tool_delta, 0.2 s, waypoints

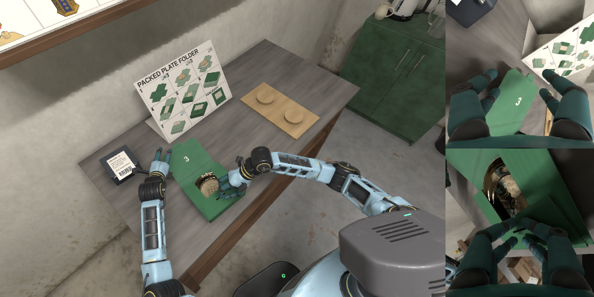R 1 877 394, -57 81 -15, 82 57 1, 4, tips 18 -11 131, 19 9 129, -19 11 132, -19 -11 131. L -241 846 518, -5 52 86, 25 -82 51, 69, tips 19 43 131, 19 -43 131, -19 -42 131, -19 43 131. Base. Camera 1745, 0 83 56, 100 0 0

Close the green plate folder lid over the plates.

R499507511499499502540t500500500i500540505m500504502r500500500 L493513487491506505501t500500500i500500501m500509500r500500500 B500500500
